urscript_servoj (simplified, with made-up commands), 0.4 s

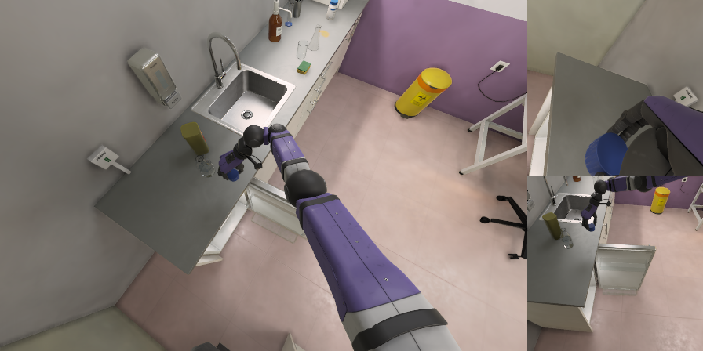R joints 46 49 26 -79 -52 -24, 501 -247 1118, 1 0 -100, 62 78 1, 41, tips 16 16 122, 24 73 123, 7 72 123, -8 28 65, -17 31 57. Torso joints 593. Base. Camera 229 -49 1852, 19 -33 -92, -86 -50 0
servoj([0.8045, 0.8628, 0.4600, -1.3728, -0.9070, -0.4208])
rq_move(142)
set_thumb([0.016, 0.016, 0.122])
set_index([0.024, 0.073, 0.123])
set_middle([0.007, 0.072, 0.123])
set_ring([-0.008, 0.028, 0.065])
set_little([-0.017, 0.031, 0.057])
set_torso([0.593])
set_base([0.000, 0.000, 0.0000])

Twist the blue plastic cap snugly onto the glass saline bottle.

servoj([0.8029, 0.8672, 0.4540, -1.3676, -0.9060, -0.4225])
rq_move(183)
set_thumb([0.017, 0.041, 0.116])
set_index([0.023, 0.060, 0.121])
set_middle([0.006, 0.060, 0.119])
set_ring([-0.008, 0.028, 0.064])
set_base([0.008, 0.000, -0.0001])
